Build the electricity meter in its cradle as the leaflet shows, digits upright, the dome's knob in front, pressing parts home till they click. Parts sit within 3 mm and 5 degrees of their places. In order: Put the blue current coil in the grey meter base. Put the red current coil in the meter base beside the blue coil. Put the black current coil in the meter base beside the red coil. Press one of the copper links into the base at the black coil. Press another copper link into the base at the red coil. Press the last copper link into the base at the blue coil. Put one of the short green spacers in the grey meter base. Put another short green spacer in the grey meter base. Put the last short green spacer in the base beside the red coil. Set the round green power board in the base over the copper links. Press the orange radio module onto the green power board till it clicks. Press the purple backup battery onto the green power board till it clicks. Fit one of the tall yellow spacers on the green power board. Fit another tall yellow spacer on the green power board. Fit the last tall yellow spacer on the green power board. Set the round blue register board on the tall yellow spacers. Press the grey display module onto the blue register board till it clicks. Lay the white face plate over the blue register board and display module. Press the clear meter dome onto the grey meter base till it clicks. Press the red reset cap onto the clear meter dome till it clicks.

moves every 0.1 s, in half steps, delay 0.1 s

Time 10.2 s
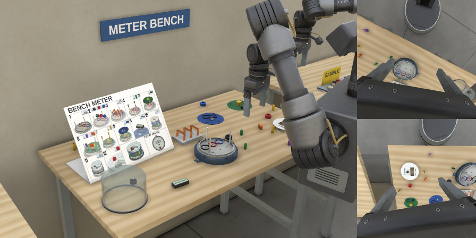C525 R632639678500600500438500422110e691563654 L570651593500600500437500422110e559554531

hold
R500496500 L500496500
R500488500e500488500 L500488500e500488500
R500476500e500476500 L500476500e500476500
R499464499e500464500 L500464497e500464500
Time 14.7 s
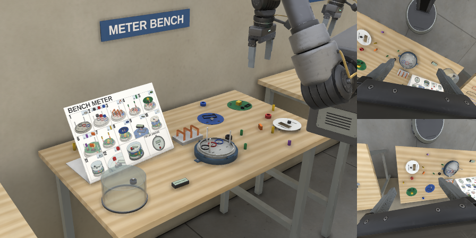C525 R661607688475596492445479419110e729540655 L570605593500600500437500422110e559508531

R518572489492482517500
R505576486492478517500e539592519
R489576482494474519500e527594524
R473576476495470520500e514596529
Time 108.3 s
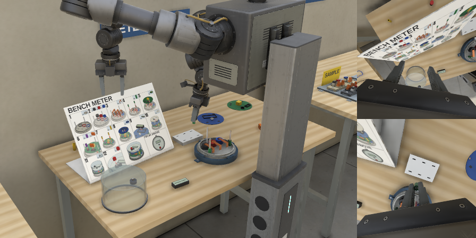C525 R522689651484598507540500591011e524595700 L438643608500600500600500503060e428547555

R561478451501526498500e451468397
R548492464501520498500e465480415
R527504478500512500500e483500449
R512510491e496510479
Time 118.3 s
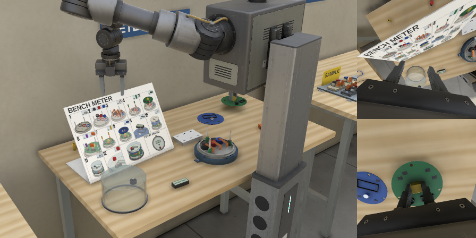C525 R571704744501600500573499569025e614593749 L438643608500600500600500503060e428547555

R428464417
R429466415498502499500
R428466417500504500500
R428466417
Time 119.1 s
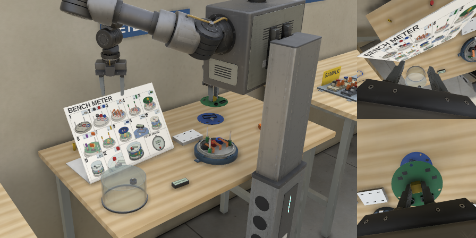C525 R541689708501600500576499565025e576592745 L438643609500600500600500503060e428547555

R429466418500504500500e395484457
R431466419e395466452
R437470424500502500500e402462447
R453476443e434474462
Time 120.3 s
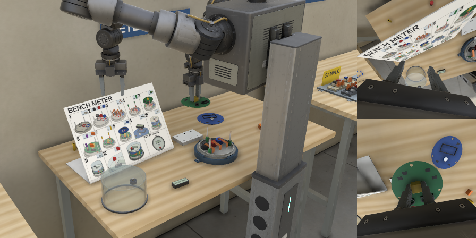C525 R520680685501600499578500563025e549584730 L438643608500600500600500503060e428547554

B465500499
B452500499
B443500499
R510494490 B439500500
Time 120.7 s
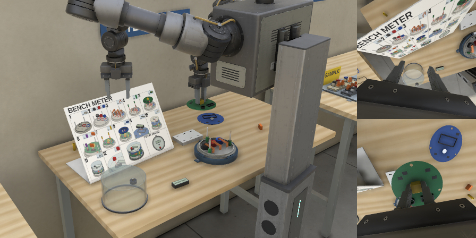C525 R531680674502600499578499563025e563584718 L449643599500600500600500503060e442547542

B439500500
B445500499
B453500499
B464500499
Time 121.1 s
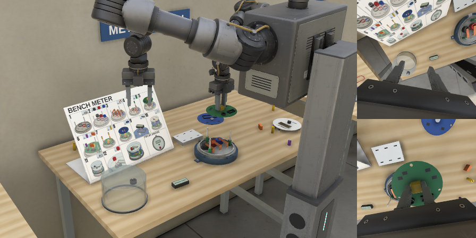C525 R551679656501600500578500563025e581584701 L469642580500600500600500503060e459547525

B478500500
hold
hold
hold
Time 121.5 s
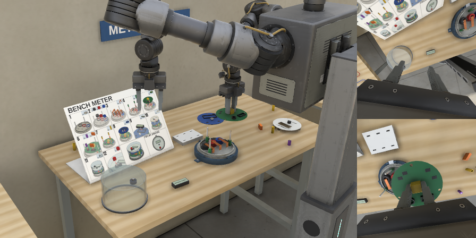C525 R557679650501600500578500563025e585584697 L475642574499600501600501503060e463547521

hold
hold
hold
R497500488
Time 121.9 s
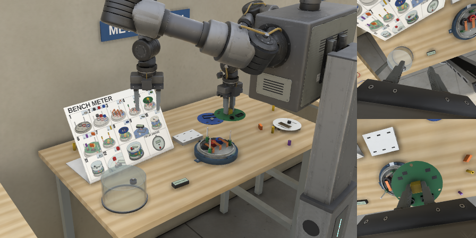C525 R556680651501600499578499563025e585584697 L474643576500600500600500503060e463547522

R483504479
R466510462500502500500
R456512446
R453516434502502501500
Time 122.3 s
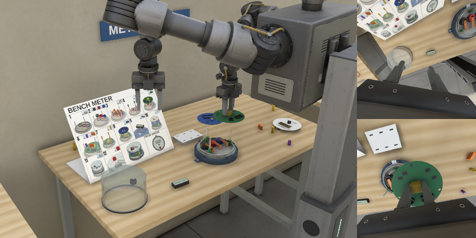C525 R551681645501600499579500562025e577587691 L474643576500600500600500503060e463547522

R454516432502502501500
R463518444
R474520462499502502500
R486520482
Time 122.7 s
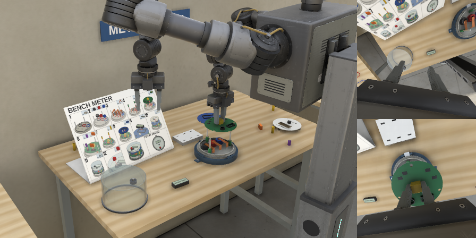C525 R542685632501600500579499561025e568591680 L474643575500600500600500503060e463547522

R494514495
R498506499
hold
hold
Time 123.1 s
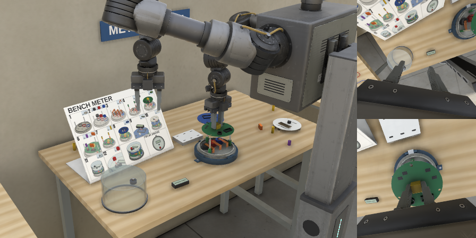C525 R541688631500600499580500561025e568593679 L474643576500600500600500503060e463547522

hold
hold
hold
R500502503
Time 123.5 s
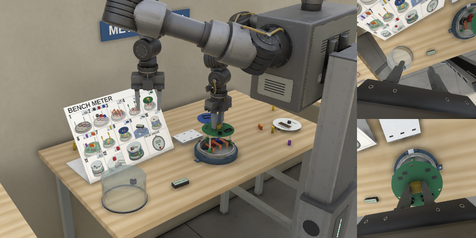C525 R541688631500600500580500561025e568593679 L474643575500600500600500503060e463547522

R498504503
R498508503
R498510503501502498500
R498512503
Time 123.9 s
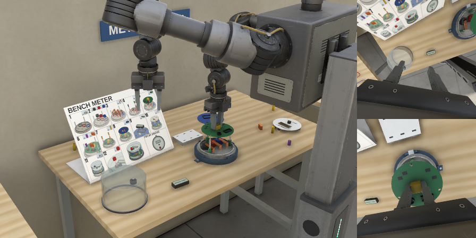C525 R541689632500600500580500561025e568594679 L474643575500600500600500503060e463547522

R499512502500500500500
R500512500
R502510501
R502508501
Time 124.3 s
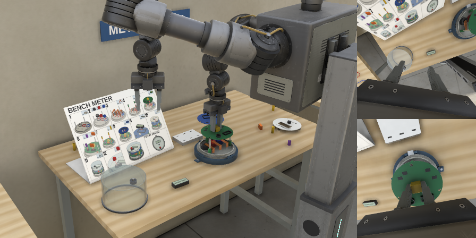C525 R540692632501600500580499560025e568596678 L474643575500600500600500503060e463547522

R500506500
R500506500
hold
hold
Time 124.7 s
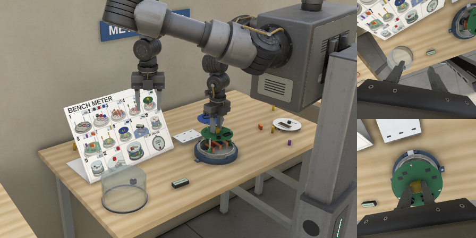C525 R540693632501600500580499560025e568597678 L474643575500600500600500503060e463547522

hold
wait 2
R500506500
R500518500
R500530500
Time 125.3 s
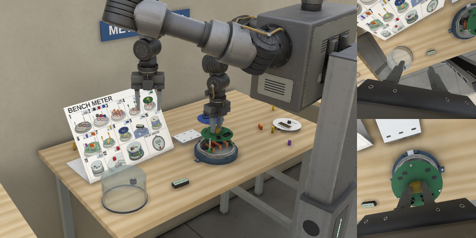C525 R540694632501600500580499560025e568598678 L474643575500600500600500503060e463547522

R500538500
R502538501e500522490
R502532501
R500518500
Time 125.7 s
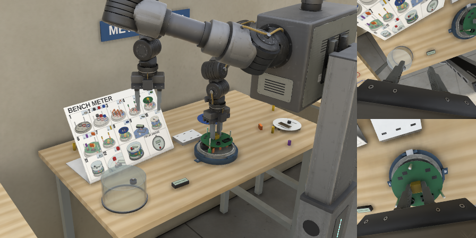C525 R540702632501600500580499560025e569603676 L474642575500600500600500503060e463547522

R500510500
hold
hold
hold
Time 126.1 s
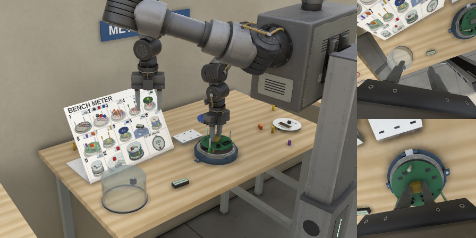C525 R540703632501600500580500560025e569603676 L474643575500600500600500503060e463547522

R500504500500500500510
R500504500500500500509
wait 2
R500494500
R502482501
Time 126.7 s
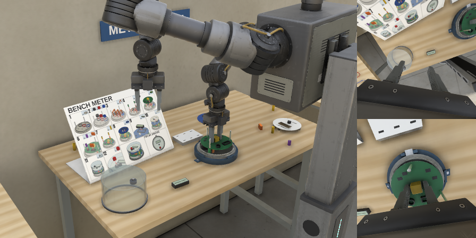C525 R540704632501600500580499560034e569603676 L474643575500600500600500503060e463547522

R503466502
R508452506500502500500
R520452520500506500500
R538468536500510500500
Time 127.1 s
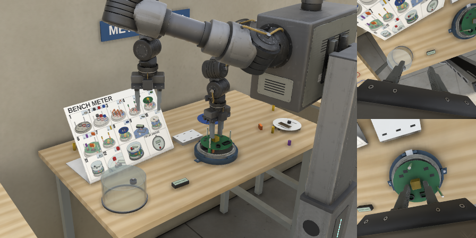C525 R541696633501600500580500560034e570598680 L474643575500600500600500503060e463547522

R556490555500512500494
R573508569500516500500
R583518573500518500500e576506568
R584522574500520500500e581506565
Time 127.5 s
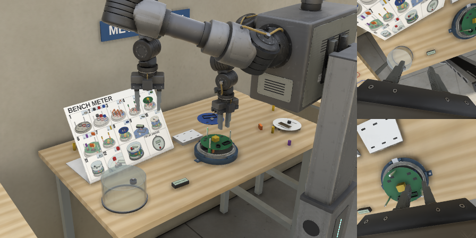C525 R554695645500600500586500551028e583597693 L474643575500600500600500503060e463547522

R581522575500520500500
R583522573500518500500
R583520573500518500500
R583520576500518500500
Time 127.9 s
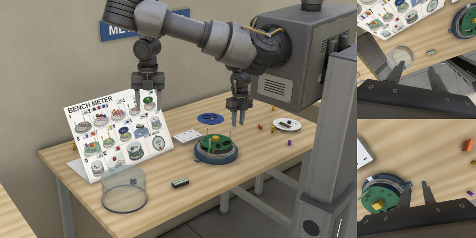C525 R571699661500600500592500539028e604599706 L474643575500600500600500503060e463547521

R583522576500520500500e608498540
R583522576500520500500
R580520574500518500500
R578520570500518500500
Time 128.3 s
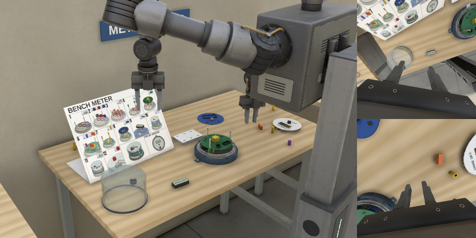C525 R589704677500600500597500525028e627599713 L474642575500600500600500503060e463547522

R565516557502516501500
R545510540502510501500
R525506524500506500500
R510502510
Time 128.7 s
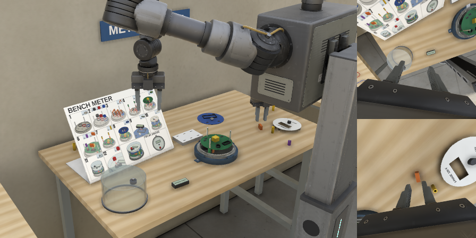C525 R601707688499600500599501516028e642598715 L474642575500600500600500503060e463547522

hold
R498500499
hold
R499504502
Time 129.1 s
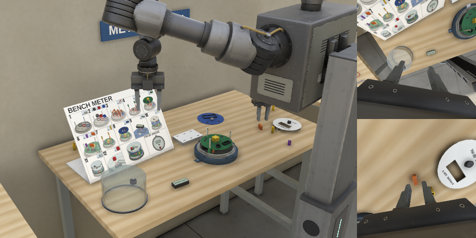C525 R602707688500600500599500515028e642598715 L474643575500600500600500503060e463547522

R496510502501498498500
R494518501
R494526501e487512497
R496530502e488514496
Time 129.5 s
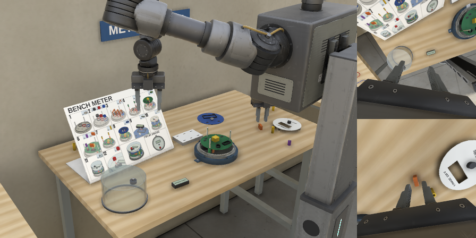C525 R601710689500600500599499516028e640601714 L474642575500600500600500503060e463547522

R499530502
R500526500
R500518500
R500510500
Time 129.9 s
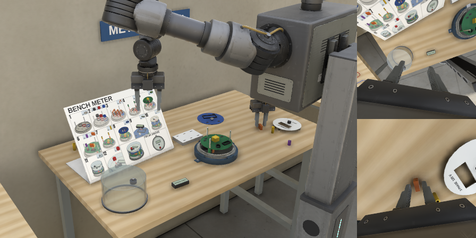C525 R600716689501600500599499516028e638604713 L474643575500600500600500503060e463547522

hold
hold
R500500500500500500472
hold
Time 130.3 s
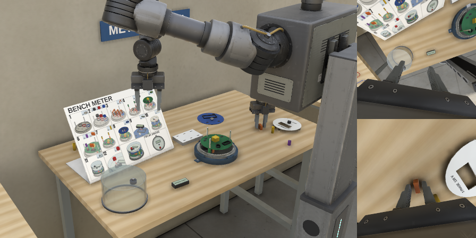C525 R600717689500600500599499516028e638604713 L474643575500600500600500503060e463547522

hold
hold
hold
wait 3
R500490500
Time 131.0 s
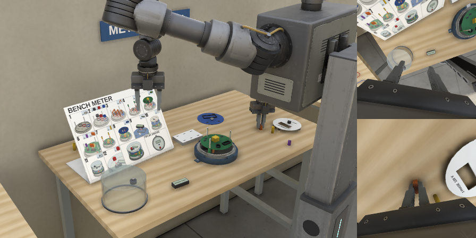C525 R600717689500600500599499516011e638604713 L474643575500600500600500503060e463547522

R500480497
R493466490500504500500
R481458478500510500500
R466454459500518500500
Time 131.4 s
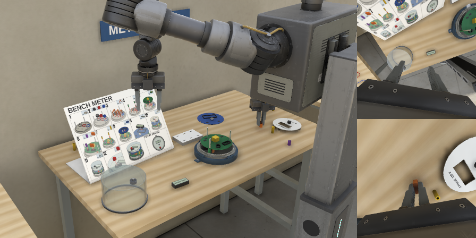C525 R599710687500600500599500512011e638601714 L474642575500600500600500503060e463547522

R452456441500524500500e432488496
R441458429500528500500
R439460425500530497500
R438462423500532497500
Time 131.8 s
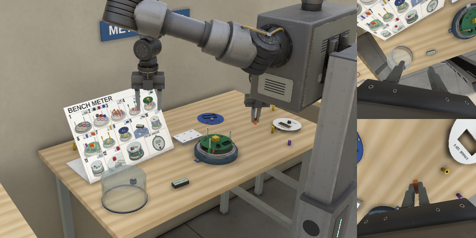C525 R587701673500600500600500493011e621600712 L474643575500600500600500503060e463547522

R438462423500534500500
R437460421500534500500
R437460421500532500500e394484457
R437464421500528500500e395478450
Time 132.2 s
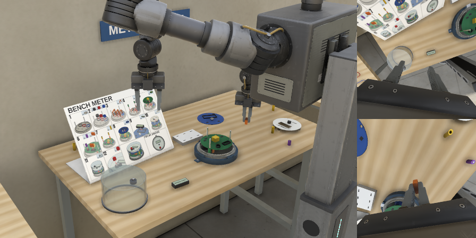C525 R574693656501600500595500470011e599598704 L474642575500600500600500503060e463547522

R434466422500526500500e392464440
R433468423498522499500e402462438
R433470423498522499500e411470432
R437476424500522500500e419470431
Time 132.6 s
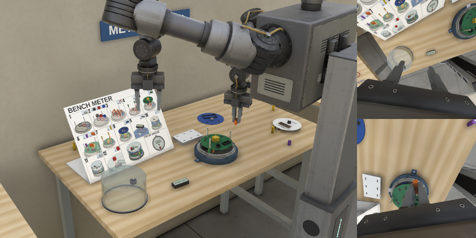C525 R560686640501600500589499454011e579591691 L474643575500600500600500503060e463547522

R443484429500524500500e429474431
R460510444500534500500e453504444
R477538457500544500500e475536461
R494558475499544502500e494554475
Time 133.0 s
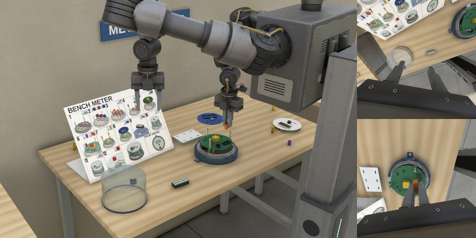C525 R551688627502600500575499433011e567592678 L474643575500600500600500503060e463547522

R504562488499538502500
R505548496500524500500
R503528500500510500500
hold
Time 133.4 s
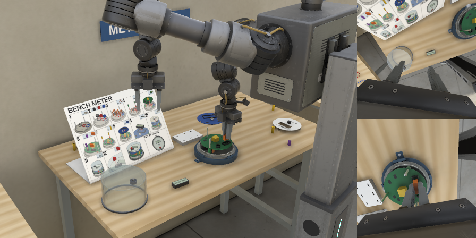C525 R551698626501600500561499421011e568601676 L474642576500600500600500503060e463547522

hold
R500500500
hold
R502500501
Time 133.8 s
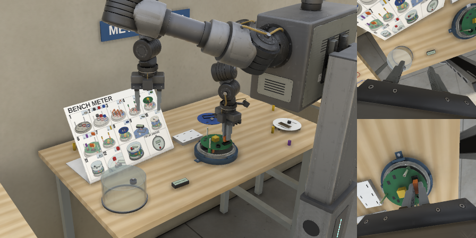C525 R551698626501600500561499421011e568601676 L474643575500600500600500503060e463547522

hold
hold
hold
R502504501
R500508503502500501500
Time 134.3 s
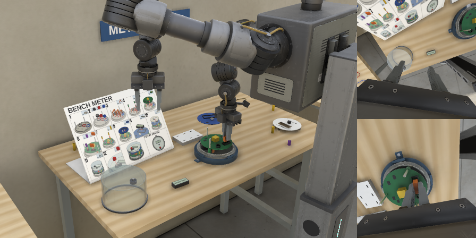C525 R551699626501600500561499421011e569601676 L474643575500600500600500503060e463547522

R500514503
R502516501502500501500
R503516500505502504500
R502516501510502507500
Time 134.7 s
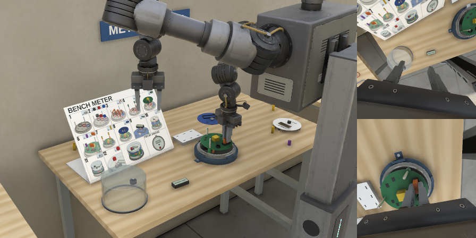C525 R552701626500600501560501420011e569603676 L474642575500600500600500503060e463547522

R502518501511500509500
R500522500508498506500
R502524501505500504500
R502526501
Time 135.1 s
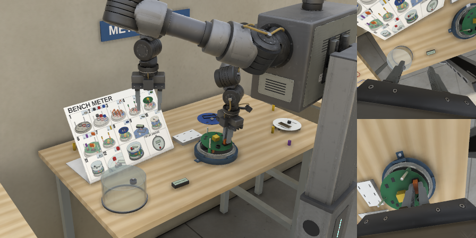C525 R552702626494600508560510421011e567604673 L474642575500600500600500503060e463547522

R502524501
hold
hold
hold
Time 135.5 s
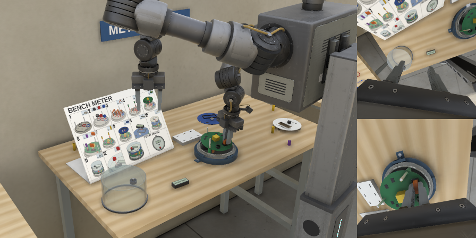C525 R552703626494599509560511421011e567605672 L474642575500600500600500503060e463547522

R500510503489500491500
R500500503483500487510
R500498503486500489500
R500498503494500495500
